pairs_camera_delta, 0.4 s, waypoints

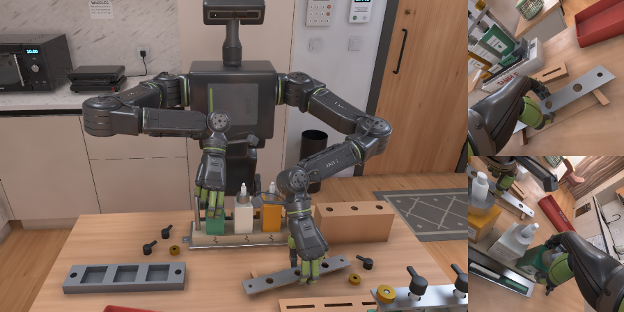R -56 135 914, -16 87 46, 6 48 -88, 53, tips 15 13 124, 24 80 125, 7 81 125, -10 40 66, -21 39 59. L 159 283 829, -3 89 46, -34 -44 83, 33, tips 14 -22 124, 24 -69 125, 6 -70 125, -10 -43 56, -22 -42 51. Base. Camera 664, 0 -88 -47

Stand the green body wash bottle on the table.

R: position x=+0 y=+2 z=+1 grip=-20 thumb thumb_x=+0 thumb_y=+10 thumb_z=-1 index index_x=-1 index_y=-7 index_z=-1 middle middle_x=+0 middle_y=-7 middle_z=-1 ring ring_x=+0 ring_y=+1 ring_z=-1 little little_x=+0 little_y=+0 little_z=+0 | L: position x=+0 y=+1 z=+1 rotation rx=+0.1 ry=+0.0 rz=+0.0 grip=-15 thumb thumb_x=+2 thumb_y=-21 thumb_z=-6 index index_x=-1 index_y=+12 index_z=-3 middle middle_x=+0 middle_y=+9 middle_z=-3 ring ring_x=+0 ring_y=+0 ring_z=+0 little little_x=+1 little_y=+1 little_z=+1 | base forward=+0 left=+0 turn_left=+0.0
